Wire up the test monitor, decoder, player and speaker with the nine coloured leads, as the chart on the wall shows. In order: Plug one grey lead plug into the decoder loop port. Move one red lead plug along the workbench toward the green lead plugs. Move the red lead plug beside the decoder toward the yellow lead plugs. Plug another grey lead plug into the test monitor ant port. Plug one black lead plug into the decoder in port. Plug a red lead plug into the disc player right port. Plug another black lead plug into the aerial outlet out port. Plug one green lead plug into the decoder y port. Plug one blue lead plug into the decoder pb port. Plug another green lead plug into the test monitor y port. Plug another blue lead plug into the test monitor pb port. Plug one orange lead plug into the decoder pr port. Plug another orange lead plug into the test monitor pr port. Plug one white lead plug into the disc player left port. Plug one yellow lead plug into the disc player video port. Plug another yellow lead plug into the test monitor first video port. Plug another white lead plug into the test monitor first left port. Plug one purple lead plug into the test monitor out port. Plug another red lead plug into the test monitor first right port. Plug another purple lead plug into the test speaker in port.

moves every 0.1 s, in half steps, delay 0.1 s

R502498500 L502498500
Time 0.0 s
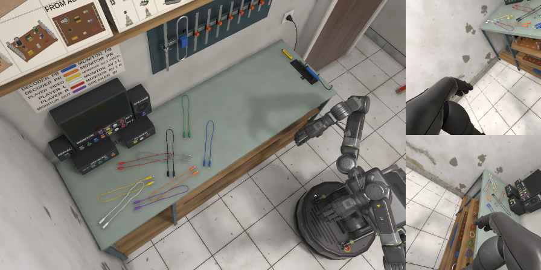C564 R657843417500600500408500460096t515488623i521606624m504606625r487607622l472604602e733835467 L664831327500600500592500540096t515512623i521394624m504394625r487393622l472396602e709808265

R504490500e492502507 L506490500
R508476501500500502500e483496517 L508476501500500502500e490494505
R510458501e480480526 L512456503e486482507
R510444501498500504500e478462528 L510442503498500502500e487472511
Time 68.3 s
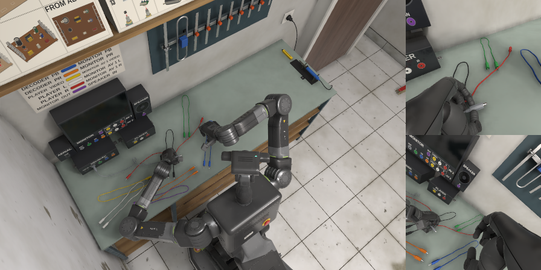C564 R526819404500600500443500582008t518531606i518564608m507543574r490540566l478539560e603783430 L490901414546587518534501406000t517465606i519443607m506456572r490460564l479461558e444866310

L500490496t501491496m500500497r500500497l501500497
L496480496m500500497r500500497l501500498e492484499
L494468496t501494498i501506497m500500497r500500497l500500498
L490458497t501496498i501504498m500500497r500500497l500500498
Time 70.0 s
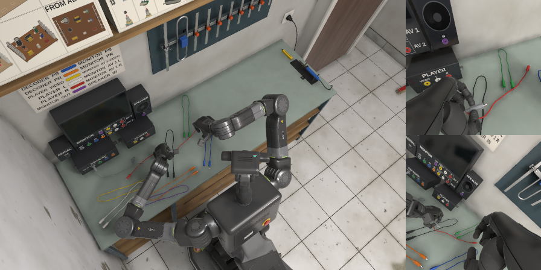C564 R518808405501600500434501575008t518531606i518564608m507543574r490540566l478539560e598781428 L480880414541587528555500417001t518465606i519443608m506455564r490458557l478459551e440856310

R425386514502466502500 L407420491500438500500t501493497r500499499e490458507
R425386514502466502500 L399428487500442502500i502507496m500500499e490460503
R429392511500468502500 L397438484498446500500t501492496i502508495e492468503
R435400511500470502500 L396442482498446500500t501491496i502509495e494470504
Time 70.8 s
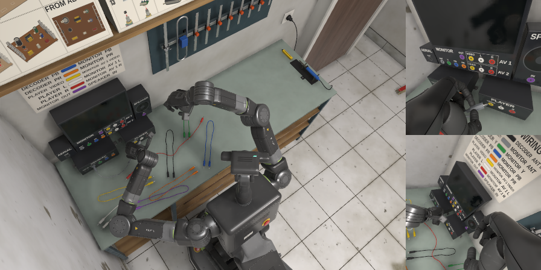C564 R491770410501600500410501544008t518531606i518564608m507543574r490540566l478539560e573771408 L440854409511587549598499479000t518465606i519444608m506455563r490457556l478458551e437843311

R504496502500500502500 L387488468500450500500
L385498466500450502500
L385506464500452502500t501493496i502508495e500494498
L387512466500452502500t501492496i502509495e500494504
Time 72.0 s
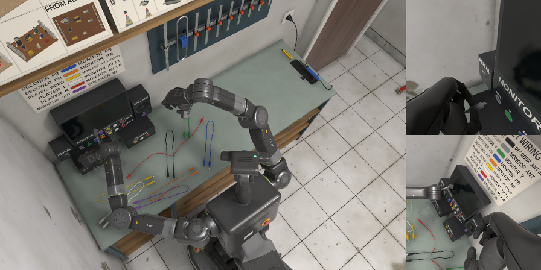C564 R490768410500600500410500543008t518531606i518564608m507543574r490540566l478539560e572771407 L381862398473587542583499556000t518464606i519444608m506455563r490457556l478458551e438842319

L489516515
Lt500493496i501508495
Lt500496498i501506497
Lt500497499i501505498
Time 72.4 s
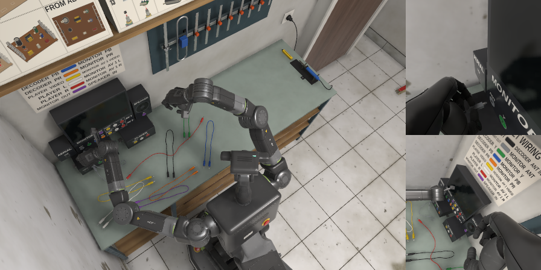C564 R490768410500600500410500543008t518531606i518564608m507543574r490540566l478539560e572771407 L377866401472587541582500557000t518464606i518444608m506455563r490457556l478458551e439843324

hold
Li501504497m500500501
Lt500496498l501501500
R506500500
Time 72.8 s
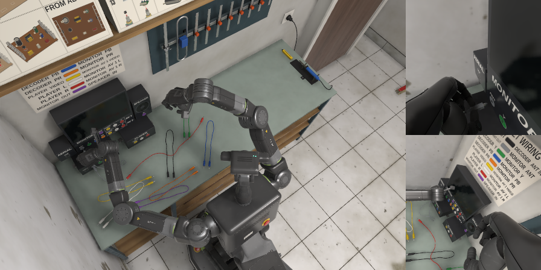C564 R490768410500600500410500543008t518531606i518564608m507543574r490540566l478539560e572771406 L377866401471587541582500557001t518465606i519444608m506455563r490457556l478458551e439843323

hold
hold
R504498500
hold
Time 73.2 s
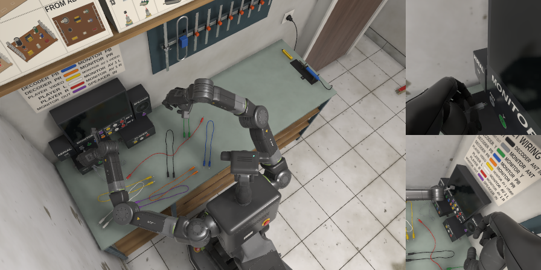C564 R490769411500600500410500543008t518531606i518564608m507543574r490540566l478539560e572771407 L377866401471587541582500557001t518465606i519444608m506455563r490457556l478459551e439843323

hold
L498498504500498500500
L494500506
L495500508500498500500
L496498506
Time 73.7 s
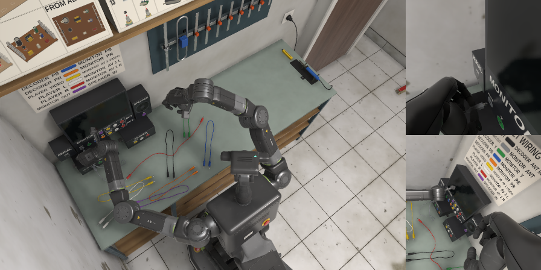C564 R490769411500600500410500543008t518531606i518564608m507543574r490540566l478539560e572771407 L376867402471587541581500558001t518465606i519444608m506455563r490457556l478459551e440843325

L496498506
L496496506
L496494506500498502500
L498492506
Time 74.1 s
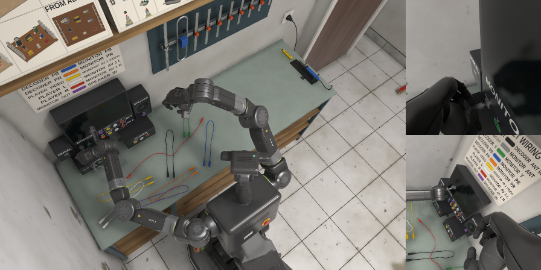C564 R490769410500600500410500543008t518531606i518564608m507543574r490540566l478539560e572771407 L375867403471587541581500558001t517465606i519443608m506455563r490457556l478459551e440842327

Li501505497
L500496504t501495498i501506497
Lt501494498i501507497
Lt501493497i501508496m500500499
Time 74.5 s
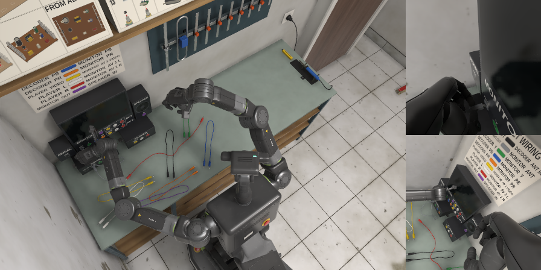C564 R491769410500600500410500543008t518531606i518564608m507543574r490540566l478539560e572771407 L374866404470587540581500559001t517465606i519443608m506455563r490457556l478459551e441842328

Lt502492496i502509495
Lt503486493i503514491m500500501r500500501l500500501
L502494504t504480488i505519486m500500501
L500494506
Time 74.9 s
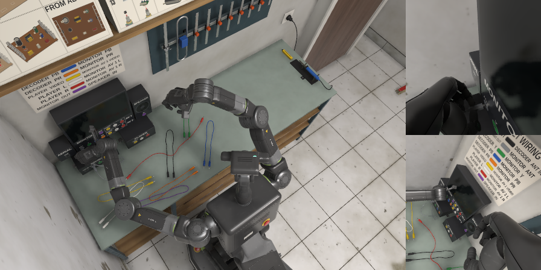C564 R490769410500600500410500543008t518531606i518564608m507543574r490540566l478539560e572771407 L374866404470587540581500559000t516465606i519444608m506455563r490457557l478459551e441842328

L499494510t504479488i505520486m500500499r500500499l500500499
L499494514
L499494518i505520485
L497494518
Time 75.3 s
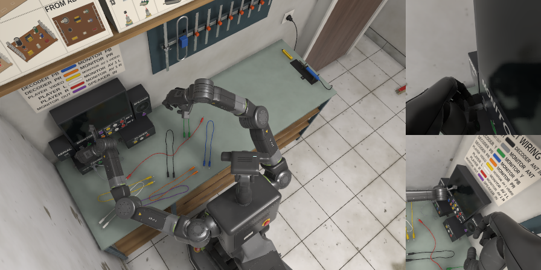C564 R491769410500600500410500543008t518531606i518564608m507543574r490540566l478539560e572771407 L374866405470587540580500559000t515464606i518443609m506455563r490457556l478459551e442841330

L497496520
L497496518
hold
L501496512
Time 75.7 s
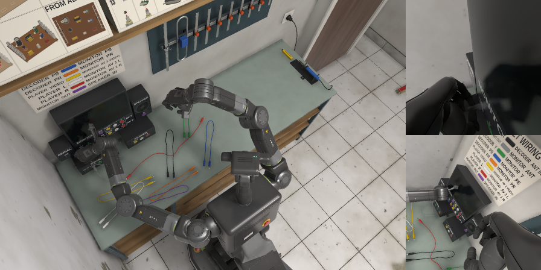C564 R491769410500600500410500543008t518531606i518564608m507543574r490540566l478539560e572771407 L373866406470587540580500560000t515464605i518443609m506455563r490457556l478459551e442841332

hold
hold
L502496506
L502496500500500500500
L502498498
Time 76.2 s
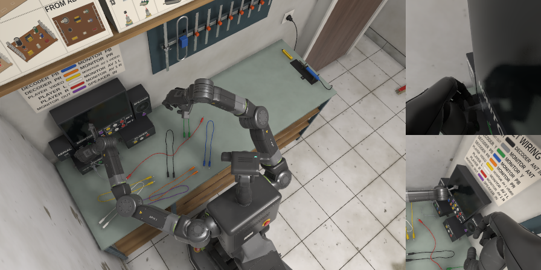C564 R490769410500600500410500543008t518531606i518564608m507543574r490540566l478539560e572771407 L373866406470587540580500560000t515464605i518443609m506455563r490457556l478459551e442841332

Lt504484491i503516489
L504498500t501494497i501506497
Lt500501500i500499500
hold
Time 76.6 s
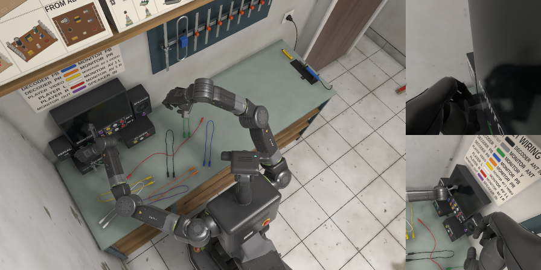C564 R491769411500600500410500543008t518531606i518564608m507543574r490540566l478539560e572771407 L373866406470587540580500560000t515464606i519443609m506455563r490457556l478459551e442841331

Lt500502500i500498500
Lt500503500i500498500
Lt500507500i499493500m500500502r500501501l500501501
Lt501508502i498491500m500501506r500501502
Lt502504501i499495500m500502507r500502506l500501504
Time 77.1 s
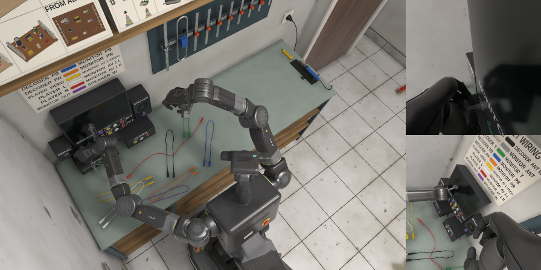C564 R490769411500600500410500543008t518531606i518564608m507543574r490540566l478539560e572771407 L373866406470587540580500560006t515468606i518439608m506455563r490457556l478459551e442841331

Lt502500500i500499499m500501507r500501504l501501504
Lm500500505r500503504l501501506
Lm500500504r500502503
Lt501500500r500501503l501500504
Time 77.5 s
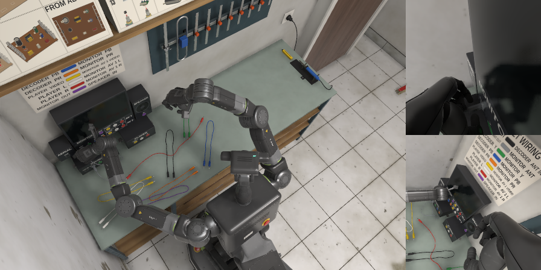C564 R491769410500600500410500543008t518531606i518564608m507543574r490540566l478539560e572771407 L373866406470587540580500560011t517472606i517434608m506457572r490460561l478461556e442841331

Lm500500501
Lr500499501
Lr500499501
L504488498r500499501
L506472494
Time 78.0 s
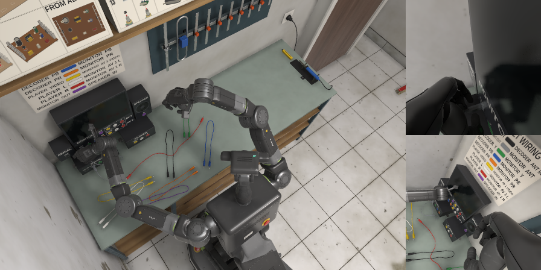C564 R490769410500600500410500543008t518531606i518564608m507543574r490540566l478539560e572771407 L373866405470587540580500560011t517472606i518434608m506457574r490460565l479461560e442841331

L515458483r500500501e493482484
L528450466e485484463
L544450443500502500500e477492437
L560450421500506500500e475500410
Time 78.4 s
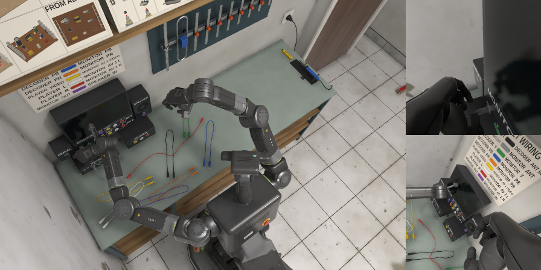C564 R491769411500600500410500543008t518531606i518564608m507543574r490540566l478539560e572771407 L378857400470587540580500560011t518472606i518434608m506457574r490460566l479461560e439838324

L577452408500516500500t499506501i499494500e477502385
L589456405500528498500t499511502i499489500e484502371
L600462416498544498500t498515505i498485506e492496370
L602468438498556498500t497515511i498483514
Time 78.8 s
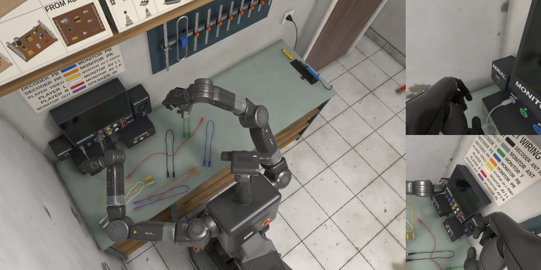C564 R490769410500600500410500543008t518531606i518564608m507543574r490540566l478539560e572771407 L391850384475586544587500549023t517480608i517426608m506457574r490460566l479461560e436839306

L598474473498566498500t499514514i499488514
L591480507500574498500
L581484538500576498500i500499503
L576488557500576500500
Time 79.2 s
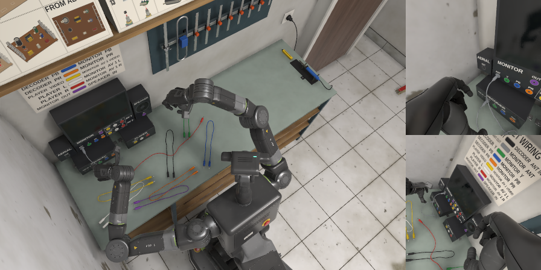C564 R491769410500600500410500543008t518531606i518564608m507543574r490540566l478539560e572771407 L410846381496587549600500507047t515496622i515411623m506457574r490460566l479461560e437837287

L573490563500576500500t500500501
L573494565502576500500
L573494563502576498500e496504526
L575496559502576498500
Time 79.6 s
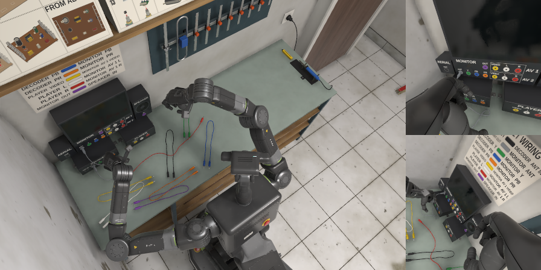C564 R490769411500600500410500543008t518531606i518564608m507543574r490540566l478539560e572771407 L425845392520587545591500458047t515496624i515411624m506457574r490460566l479461560e436838288

L572494553502576500500
L572496549502578500500
L569496541502576500500
L568496531500574500500
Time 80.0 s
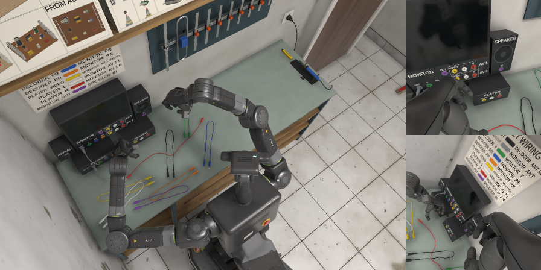C564 R490769410500600500410500543008t518531606i518564608m507543574r490540566l478539560e572771407 L439845402540587529558500419047t515496624i515411624m506457574r490460566l479461560e436840296

L566496519500574500500
L561496512500574500500
L556500504502574500500
L552500498502574500500
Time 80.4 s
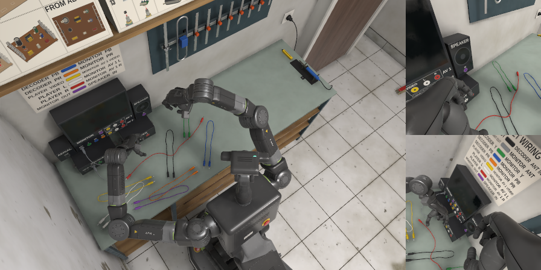C564 R490769411500600500410500543008t518531606i518564608m507543574r490540566l478539560e572771407 L452844405550587506513500401047t515496624i515411624m506457574r490460566l479461560e436842309

L548504492500576500500
L541506487500576500500
L537512483500576500500e519492565
L533516482500574500500
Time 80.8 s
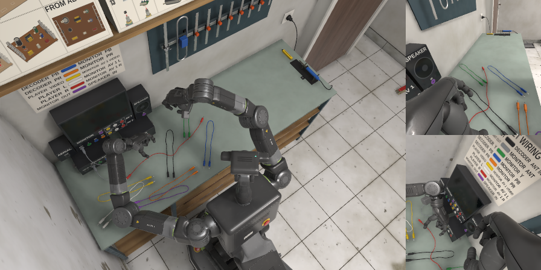C564 R490769411500600500410500543008t518531606i518564608m507543574r490540566l478539560e572771407 L460846402547586482463500407047t515496624i515411624m506457574r490460566l479461560e439843322

L529524480500574500500e518484559
L527536480500574502500e516480553
L527552486500574502500e517476547
L535574491500572500500e519484547
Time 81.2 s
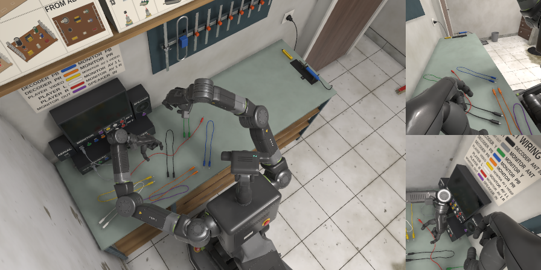C564 R490769411500600500410500543008t518531606i518564608m507543574r490540566l478539560e572771407 L464852398532587462423500437047t515496624i515411624m506457574r490460566l479461560e442840332

L540596497500566500500e521492547
L538612501500556500500e525508544
L532612504500544502500e525514538
L524604502500530500500e522524530
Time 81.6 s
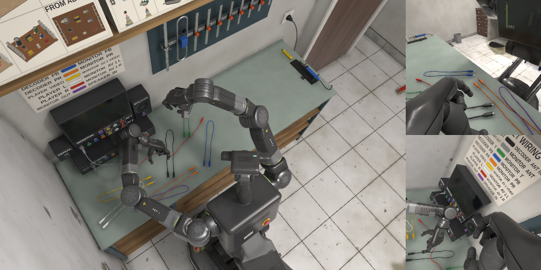C564 R491769410500600500410500543008t518531606i518564608m507543574r490540566l478539560e572771407 L470871397513586451403500474047t515496624i515411624m506457574r490460566l479461560e446839341

L514588501500518500500
L506566502502508500500
L504542500
L504518500
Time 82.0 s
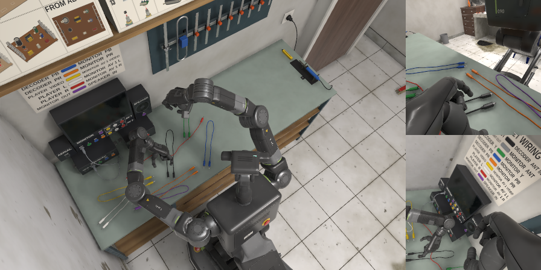C564 R490769411500600500410500543008t518531606i518564608m507543574r490540566l478539560e572771407 L472888397508586450401501486047t515496624i515411624m506457574r490460566l479461560e450844345

L504504500500500502500
L502498500
hold
L502496496
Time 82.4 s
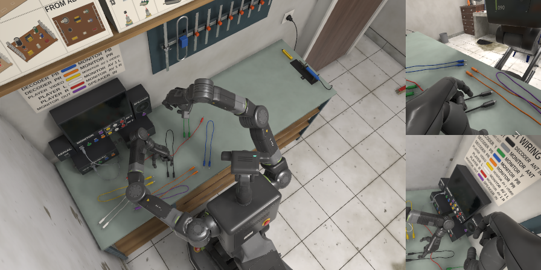C564 R491769410500600500410500543008t518531606i518564608m507543574r490540566l478539560e572771407 L473889397507587450401500486047t515496624i515411624m506457574r490460566l479461560e450845345

L501500484499506508500
L500504470497514516500
L499510462498518522500
L499514464500516522500
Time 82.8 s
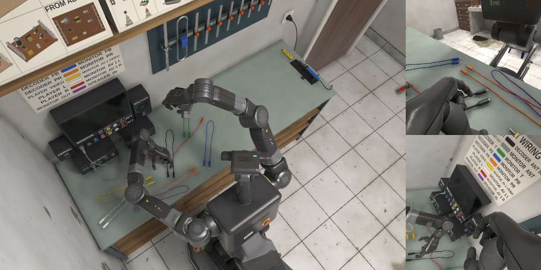C564 R490769411500600500410500543008t518531606i518564608m507543574r490540566l478539560e572771407 L472890394498586449401493491047t515496624i515411624m506457574r490460566l479461560e449845344

L500520476499510514500
L505522488
L516518497500502502500
L528508500e502500506
